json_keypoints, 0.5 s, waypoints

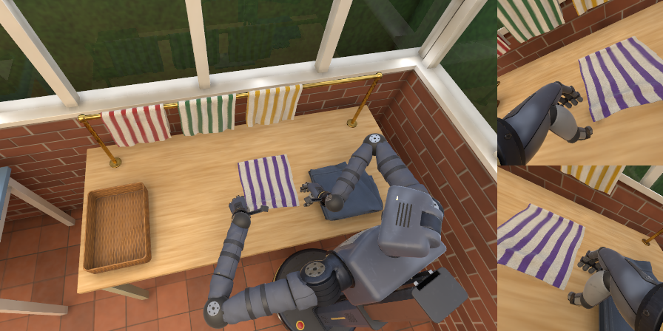R 396 -29 65, 12 22 -97, 90 -44 1, 56, tips 15 11 124, 21 83 125, 4 82 125, -13 83 122, -28 85 109. L 482 238 65, -4 -25 -97, -99 17 -1, 56, tips 15 -11 124, 21 -82 126, 4 -82 125, -13 -83 122, -28 -84 109. Base. Camera 99 494 1273, 41 -28 -87, -51 -86 3
{"right": {"points": [381.4, -56.2, 181.1, 361.6, -12.6, 64.7, 430.1, -46.0, 65.5], "thumb": [14.8, 11.2, 124.0], "index": [20.9, 82.8, 124.9], "middle": [3.9, 82.1, 125.1], "ring": [-12.7, 83.0, 121.7], "little": [-27.6, 84.7, 109.1]}, "left": {"points": [486.2, 268.1, 181.1, 444.3, 244.5, 64.8, 519.2, 231.6, 65.3], "thumb": [15.1, -11.4, 124.1], "index": [20.8, -82.3, 125.9], "middle": [4.2, -82.4, 125.3], "ring": [-12.8, -82.7, 121.8], "little": [-28.1, -84.3, 108.7]}, "base": [0.0, 0.0, 0.000]}

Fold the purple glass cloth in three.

{"right": {"points": [401.9, -45.7, 202.0, 370.1, -21.5, 82.6, 442.5, -45.3, 82.8], "thumb": [15.0, 11.1, 123.7], "index": [20.8, 82.8, 124.9], "middle": [3.7, 82.7, 124.9], "ring": [-12.9, 82.7, 121.1], "little": [-27.9, 85.2, 109.0]}, "left": {"points": [496.5, 245.6, 202.3, 456.2, 244.5, 83.1, 528.4, 221.6, 83.0], "thumb": [15.0, -10.9, 124.8], "middle": [3.8, -82.6, 124.9], "ring": [-12.7, -82.7, 121.7], "little": [-28.0, -84.4, 108.7]}}
